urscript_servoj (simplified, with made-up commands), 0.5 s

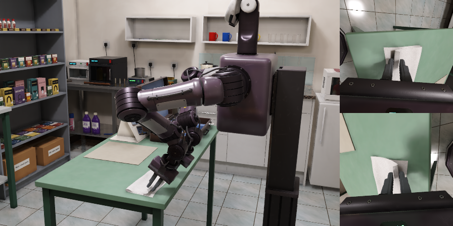R joints 82 21 -127 118 -61 -57 97, 379 -94 31, 53 -2 -85, -85 2 -53, 14. L joints 81 27 -126 119 -52 -57 82, 387 90 31, 53 -2 -85, 85 -3 53, 14. Torso joints 799. Base. Camera -143 1285 650, 35 -91 -23, -93 -36 2
right: servoj([1.4247, 0.3751, -2.2095, 2.0626, -1.0714, -0.9897, 1.6846])
right: rq_move(223)
left: servoj([1.4148, 0.4628, -2.1970, 2.0723, -0.9065, -0.9969, 1.4237])
left: rq_move(222)
set_torso([0.799])
set_base([0.000, 0.000, 0.0000])

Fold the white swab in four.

right: servoj([1.5294, 0.3294, -2.0988, 2.1376, -1.2150, -0.7587, 1.5356])
right: rq_move(117)
left: servoj([1.6951, 0.7355, -2.1656, 2.3532, -1.0565, -0.7869, 1.2148])
left: rq_move(111)
set_base([0.000, 0.000, -0.0001])
